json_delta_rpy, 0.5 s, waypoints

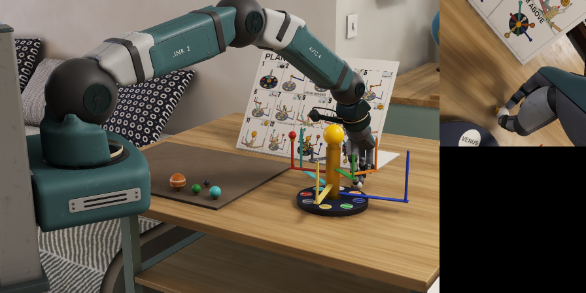R 739 168 845, -17 -22 -96, 86 44 -26, 6, tips 15 30 124, 16 59 125, 6 43 74. Base. Camera -169 -1032 1372, 40 87 -29, 91 -42 -3

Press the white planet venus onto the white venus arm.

{"arm": {"position": {"x": 1.0, "y": 1.4, "z": 7.0}, "rotation": {"roll": 0.0, "pitch": 0.0, "yaw": 0.4}, "grip": 0.00, "thumb": {"thumb_x": 0.1, "thumb_y": 7.0, "thumb_z": 0.4}, "index": {"index_x": 0.4, "index_y": -5.6, "index_z": 0.1}, "middle": {"middle_x": 0.0, "middle_y": 0.0, "middle_z": 0.6}}}
